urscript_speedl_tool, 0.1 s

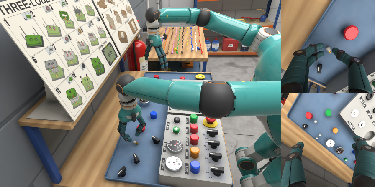R 42 435 983, 0 100 0, 60 0 -80, 126, tips 0 -75 146, 12 74 147, -12 74 147. L -77 571 584, -1 100 0, 90 1 43, 20, tips 0 19 145, 12 -18 147, -12 -18 147. Base. Camera 1435, -4 54 84, 100 8 0

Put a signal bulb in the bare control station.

speedl(in_tool([0.000, 0.000, 0.000, 0.00, 0.00, 0.00]), a=5) # right
rq_move(0) # right
set_thumb([0.000, 0.000, 0.000]) # right
set_index([0.000, 0.000, 0.000]) # right
set_middle([0.000, 0.000, 0.000]) # right
speedl(in_tool([-0.006, -0.009, 0.061, 0.00, 0.00, -0.18]), a=5) # left
rq_move(213) # left
set_thumb([0.000, 0.000, 0.000]) # left
set_index([0.000, 0.000, 0.000]) # left
set_middle([0.000, 0.000, 0.000]) # left
set_base([0.000, 0.000, 0.00])
